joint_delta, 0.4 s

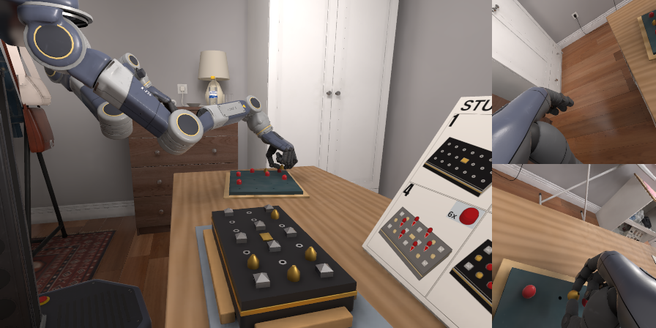R joints 10 55 -39 51 -4 -84 68, 685 -239 36, 0 0 -100, 65 -76 0, 3, tips 18 33 106, 19 59 108, 6 44 69, -9 40 61, -21 40 56. L joints -59 59 65 135 -45 -108 -47, 402 175 194, 0 -1 -100, -100 0 0, 96, tips 15 12 123, 21 -106 124, 4 -106 125, -13 -107 122, -28 -104 102. Torso joints 454. Base. Camera 108 -942 248, 51 83 -21, 85 -52 0

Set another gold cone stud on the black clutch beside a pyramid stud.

R643402475731495423414497t500502499i500496498m500500497r500501497l500500497 L500499501500501501500500 B500500500
